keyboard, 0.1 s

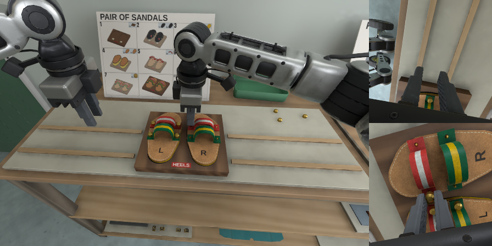R 18 339 345, 0 100 -1, -7 -1 -100, 13. L -215 278 292, 0 100 0, 5 0 100, 24. Base. Head 3 46. Camera 425, 0 72 70, 100 0 0

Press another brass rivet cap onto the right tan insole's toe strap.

R> x13
